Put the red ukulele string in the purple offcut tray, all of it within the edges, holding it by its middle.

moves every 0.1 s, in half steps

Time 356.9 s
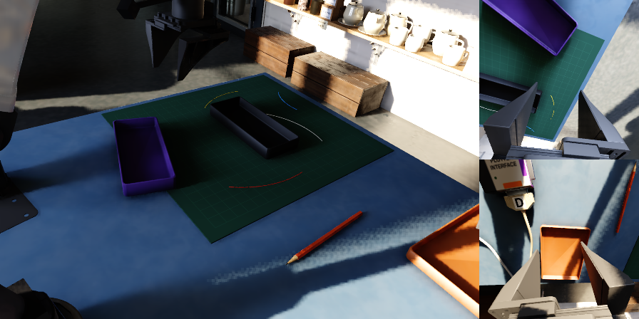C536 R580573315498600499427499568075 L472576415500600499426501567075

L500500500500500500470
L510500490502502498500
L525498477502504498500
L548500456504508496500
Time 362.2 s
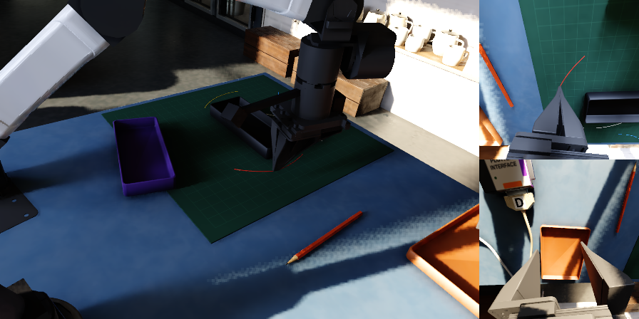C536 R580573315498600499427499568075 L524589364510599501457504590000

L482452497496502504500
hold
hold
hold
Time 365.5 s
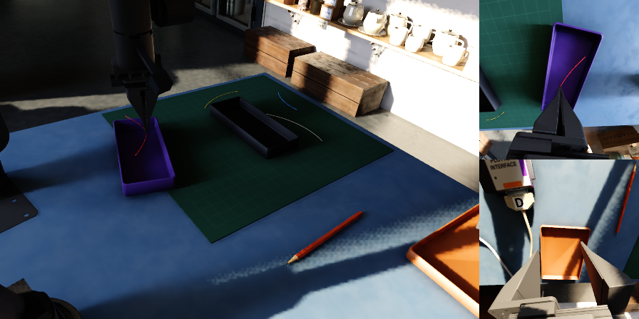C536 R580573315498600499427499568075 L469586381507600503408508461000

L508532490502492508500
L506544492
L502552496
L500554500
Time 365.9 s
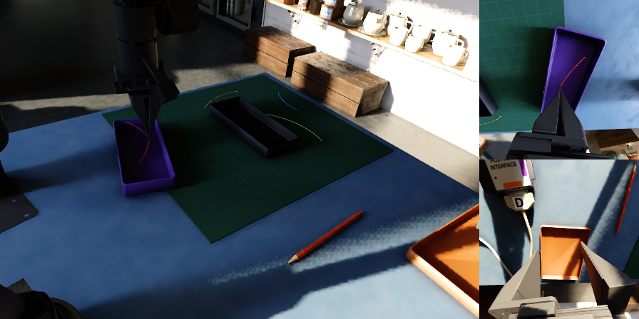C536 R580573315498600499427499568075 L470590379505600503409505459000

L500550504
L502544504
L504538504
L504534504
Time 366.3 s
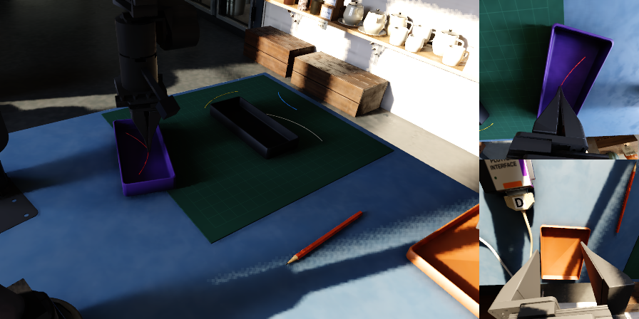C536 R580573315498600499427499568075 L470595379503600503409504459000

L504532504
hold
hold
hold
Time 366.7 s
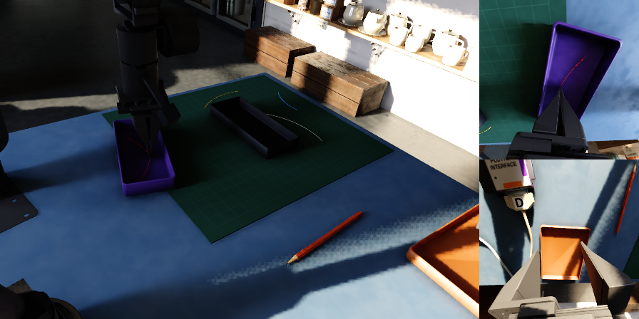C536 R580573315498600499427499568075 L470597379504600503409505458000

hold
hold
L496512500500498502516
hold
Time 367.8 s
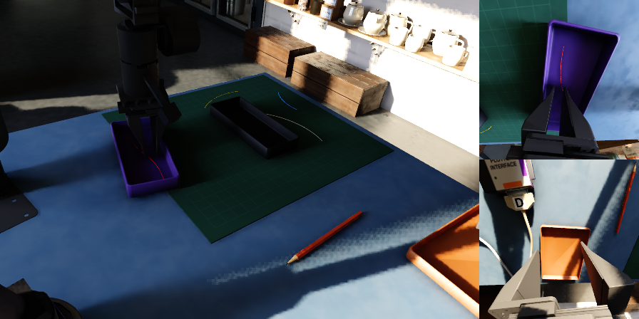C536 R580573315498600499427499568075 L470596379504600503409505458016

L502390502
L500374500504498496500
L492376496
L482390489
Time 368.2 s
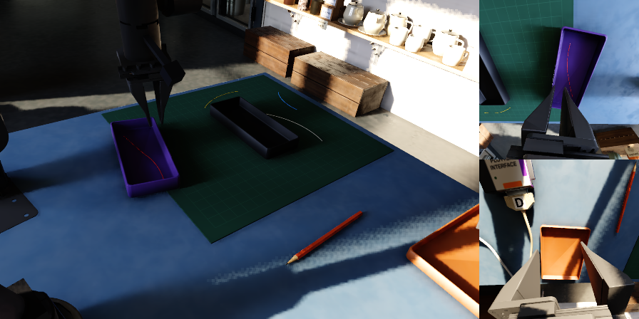C536 R580573315498600499427499568075 L473580381509599506410511458016

L479412485
L479432485
L481454485
hold
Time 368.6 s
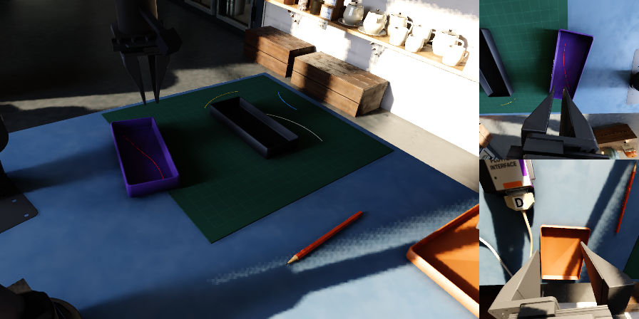C536 R580573315498600499427499568075 L471571380506600505409508458016

hold
hold
L498484498
L500484500
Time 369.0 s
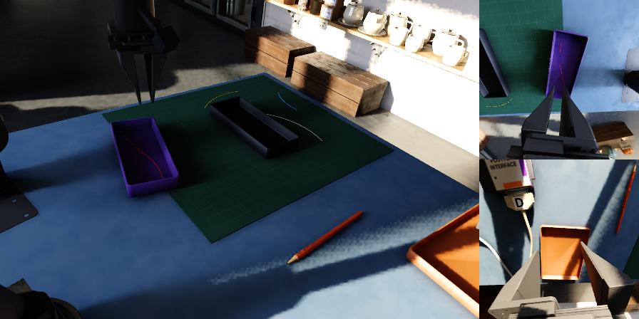C536 R580573315498600499427499568075 L470571379504600503409505458016

hold
hold
hold
hold
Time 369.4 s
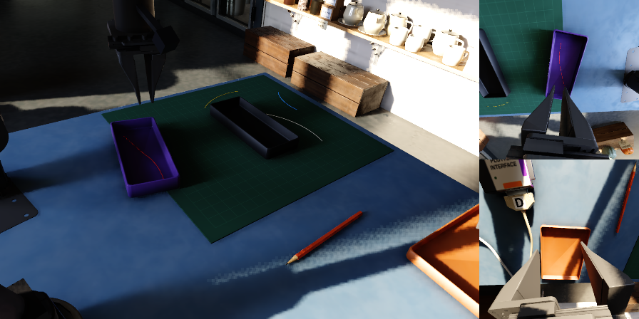C536 R580573315498600499427499568075 L470571379504600503409505458016

hold
hold
hold
hold
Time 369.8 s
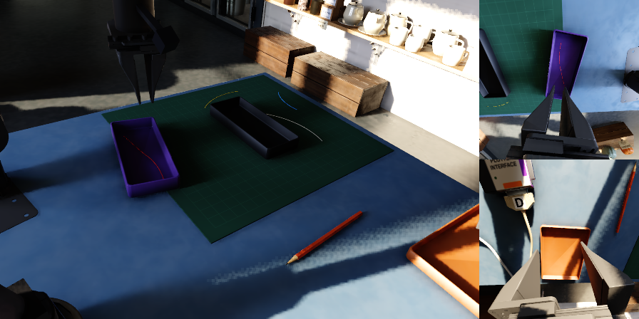C536 R580573315498600499427499568075 L470571379504600503409505458016

done
